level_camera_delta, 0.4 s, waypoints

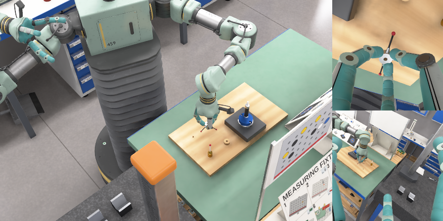R -456 887 1085, 92 7 -38, -39 17 -91, 142, tips 0 -82 147, 71 41 147, -71 41 147. L 73 1302 1009, 0 100 0, 13 0 -99, 16, tips 0 13 146, 15 -7 146, -16 -8 146. Base. Camera 1370, -5 77 64, 100 7 0

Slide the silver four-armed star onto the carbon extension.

R500500500500500500500 L531417504501440500486t500494497i488505494m511505495 B500500500
